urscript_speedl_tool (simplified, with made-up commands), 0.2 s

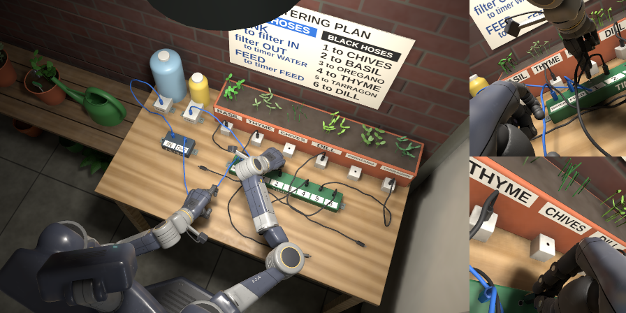R 103 1434 633, 7 100 3, 67 -7 74, 0, tips 15 37 125, 24 51 126, 6 49 125, -10 41 60, -22 40 54. L -94 1410 484, 39 88 28, -34 42 -84, 26, tips 16 -18 106, 16 -75 107, 6 -44 75, -10 -40 66, -21 -40 59. Base. Camera 2372, -1 91 42, 100 2 0

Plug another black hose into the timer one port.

right: speedl(in_tool([0.004, -0.006, -0.001, 0.00, 0.00, 0.00]), a=5)
right: rq_move(255)
right: set_thumb([0.000, 0.000, 0.000])
right: set_index([0.000, 0.000, 0.000])
right: set_middle([0.000, 0.000, 0.000])
right: set_ring([0.000, 0.000, 0.000])
right: set_little([0.000, 0.000, 0.000])
left: speedl(in_tool([0.000, 0.000, 0.000, 0.00, 0.00, 0.00]), a=5)
left: rq_move(185)
left: set_thumb([0.000, 0.000, 0.000])
left: set_index([0.000, 0.000, 0.000])
left: set_middle([0.000, 0.000, 0.000])
left: set_ring([0.000, 0.000, 0.000])
left: set_little([0.000, 0.000, 0.000])
set_base([0.000, 0.000, 0.00])
